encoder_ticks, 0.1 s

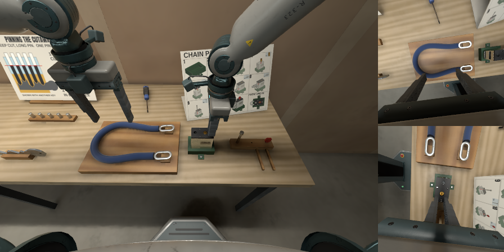R joints 142 9 -141 127 -53 38 166, 447 -79 118, 0 0 -100, 100 -4 0, 17. L joints 132 49 -115 131 -65 80 -107, 431 235 199, 0 0 -100, 0 -100 0, 96. Torso joints 637. Base. Head 0 50. Camera 131 2 518, 64 0 -77, 0 -100 0
3659,2152,440,3490,1449,2477,3939,17,3552,2607,739,3539,1313,2957,835,96,637,0,0,2048,2048,2617

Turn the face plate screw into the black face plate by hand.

3619,2196,494,3489,1382,2537,3712,17,3552,2607,739,3539,1313,2956,836,96,637,0,0,2048,2048,2617
